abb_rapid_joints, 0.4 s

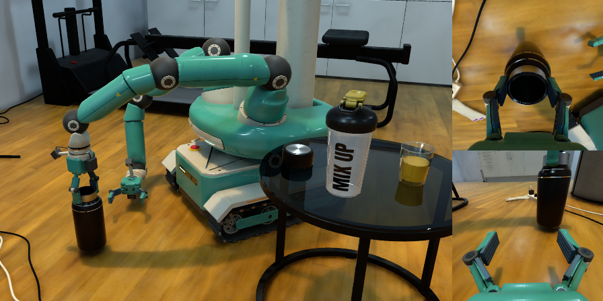R joints 32 105 71 86 71 -5, 485 -42 88, 47 88 -4, 88 -47 0, 96. L joints -8 83 46 -24 57 149, 631 68 199, -1 0 -100, -80 -59 1, 63. Torso joints 23. Camera 829 1349 846, -43 -82 -38, -89 46 1
T_ROB_R: MoveAbsJ [32.3,104.7,70.5,85.9,70.5,-5.0], vmax, fine, tool0;
T_ROB_R: g_MoveTo 96.0;
T_ROB_L: MoveAbsJ [-8.3,82.9,46.4,-23.6,56.8,149.0], vmax, fine, tool0;
T_ROB_L: g_MoveTo 63.4;
Set_torso [23.3];

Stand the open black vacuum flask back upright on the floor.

T_ROB_R: MoveAbsJ [32.3,104.8,70.4,85.9,70.6,-5.0], vmax, fine, tool0;
T_ROB_L: MoveAbsJ [-7.1,92.0,28.8,-22.5,63.7,149.5], vmax, fine, tool0;
T_ROB_L: g_MoveTo 48.4;
